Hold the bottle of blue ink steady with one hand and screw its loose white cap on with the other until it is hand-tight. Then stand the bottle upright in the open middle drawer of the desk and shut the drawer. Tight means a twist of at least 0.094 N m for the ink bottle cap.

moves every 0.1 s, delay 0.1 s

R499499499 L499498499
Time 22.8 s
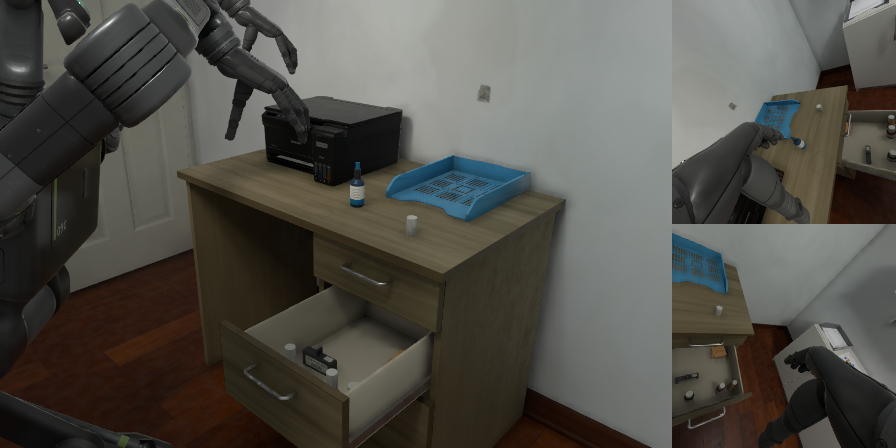C523 R475560483500600500600500503096t515488623i521606624m504606625r487607622l472604602e451523403 L463549592500600501400500497096t515512623i521394624m504394625r487393622l472396602e377546604

L499499499
L499500502499499500500
L500503507498497499500
L500505512497495499500e498510503
L501509517496494499500e498512503
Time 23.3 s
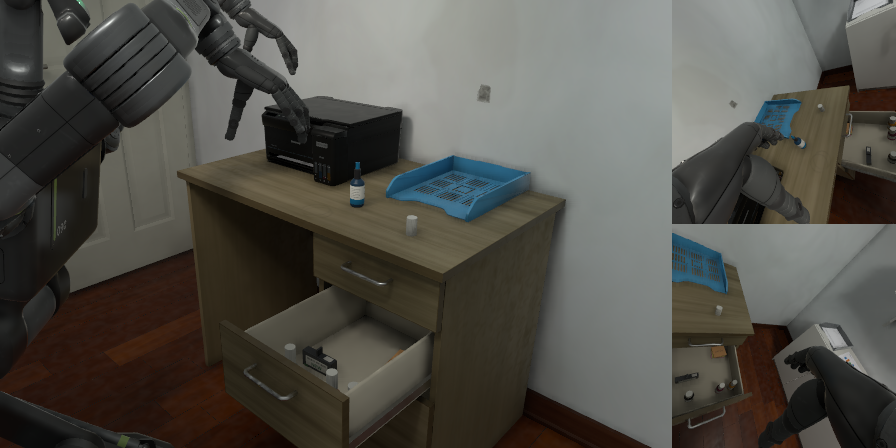C523 R475561483500600500600500503096t515488623i521606624m504606625r487607622l472604602e451523403 L463551594501600498400501494096t515512623i521394624m504394625r487393622l472396602e377548605

L502512521495492499500e499516504
L504517524493491499500e501520505
L506521525492490499500e502522505
L508526526492490499500e505525505
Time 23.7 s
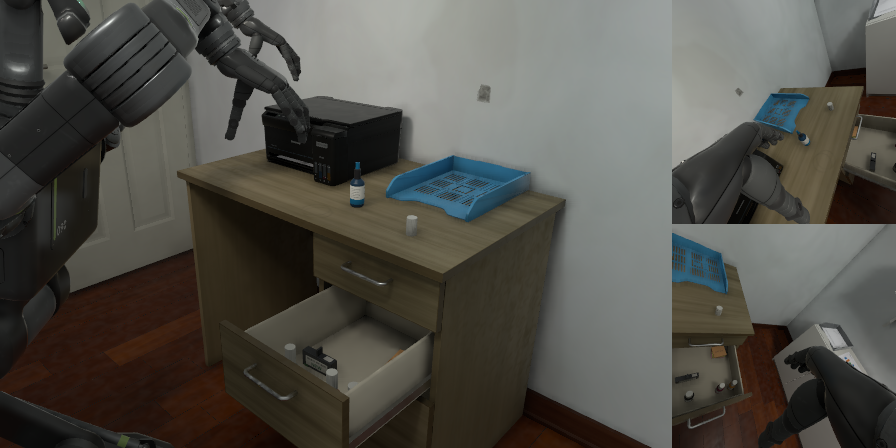C523 R475560483500600500600500503096t515488623i521606624m504606625r487607622l472604602e451523403 L465558604503599489402501482096t515512623i521394624m504394625r487393622l472396602e377555606

L512529525492490500500e508526504
L516532522492490501500e514526504
L520535518492490502500e517526502
L524535513493491502500e520526502
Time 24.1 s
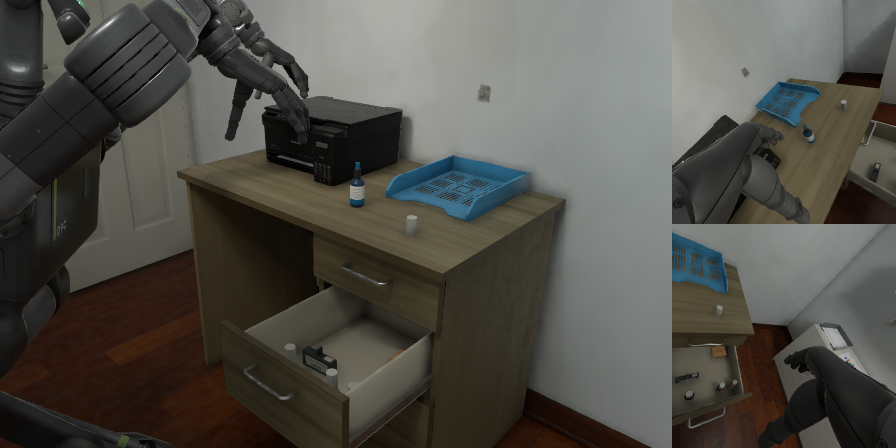C523 R475560483500600500600500503096t515488623i521606624m504606625r487607622l472604602e451523403 L471570612504597478405497469096t515512623i521394624m504394625r487393622l472396602e381566608

L528536509494492502500e525525500
L531532503496494502500e527518499
L535530498498495503500e530513497
L537525494500495504500e533509495
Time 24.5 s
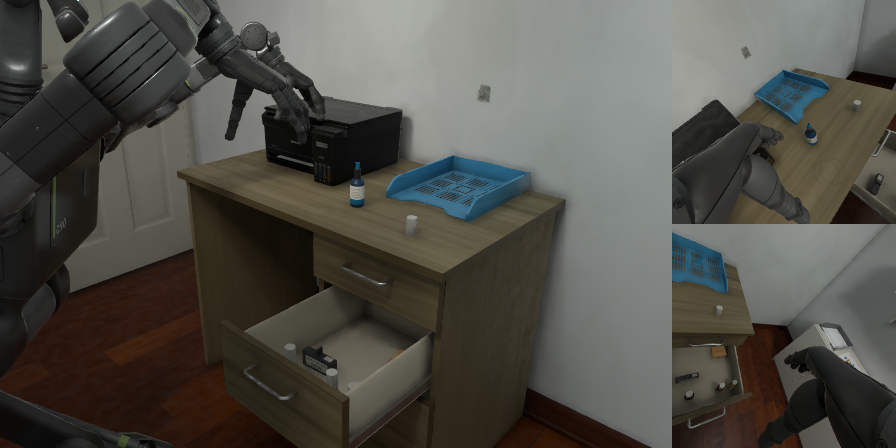C523 R475561483500600500600500503096t515488623i521606624m504606625r487607622l472604602e451524403 L484584615503596471408491461096t515512623i521394624m504394625r487393622l472396602e392574607

L538519491502496504500e535504493
L536513488504497503500e533500492
L535507488506497502500e533496491
L533502488507497502500e530490491
